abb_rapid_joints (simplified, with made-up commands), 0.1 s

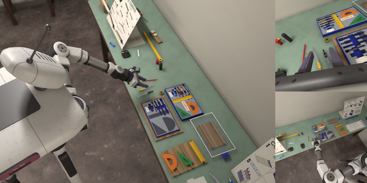R joints -76 112 125 114 -6 -2 83, 769 151 879, 70 -32 -64, -41 -91 1, 46. Torso joints 651. Base. Camera 69 -724 2186, 37 51 -78, 80 -60 -1
MoveAbsJ [-75.9,112.4,125.3,114.5,-5.5,-2.2,83.4], v10, fine, tool0;
g_MoveTo 46.0;
Set_torso [651.2];
Set_base [0.0,0.0,0.0];

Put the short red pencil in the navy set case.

MoveAbsJ [-74.1,109.9,126.7,102.5,-3.3,9.2,84.4], v500, fine, tool0;
